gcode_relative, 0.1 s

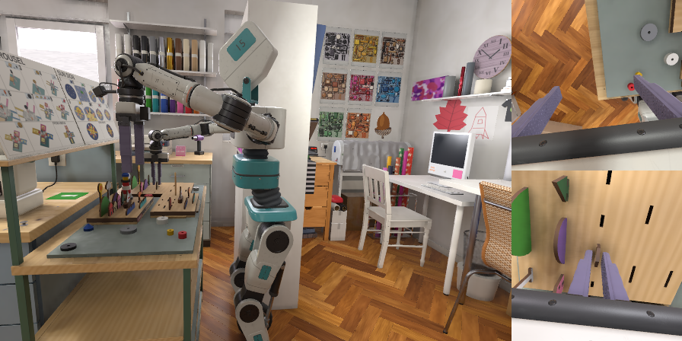R 529 -345 67, 0 0 -100, -100 2 0, 17. L 456 420 289, 0 0 -100, 0 -100 0, 128. Base. Camera 253 1244 416, -17 -97 -17, -99 17 4

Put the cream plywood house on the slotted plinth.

T1 G91 G1 X0.0 Y0.0 Z0.0 A0.0 B0.0 C0.0 S2.7
